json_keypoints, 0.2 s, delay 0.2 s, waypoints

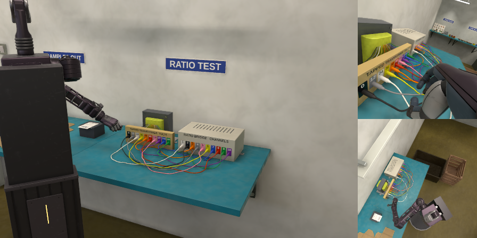R 328 -414 119, 19 -38 -91, -75 -65 11, 9, tips 14 24 91, 15 55 91, 5 36 62, -8 34 55, -18 33 50. Base. Camera -1385 -18 724, 87 -40 -30, -42 -91 0
{"arm": {"points": [304.6, -368.3, 227.5, 338.6, -404.2, 117.2, 316.8, -423.2, 120.6], "thumb": [14.1, 23.9, 90.8], "index": [14.7, 54.8, 91.5], "middle": [5.1, 36.5, 62.3], "ring": [-8.3, 33.8, 55.5], "little": [-18.0, 32.7, 50.1]}, "base": [0.0, 0.0, 0.000]}

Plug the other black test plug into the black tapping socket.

{"done": true}
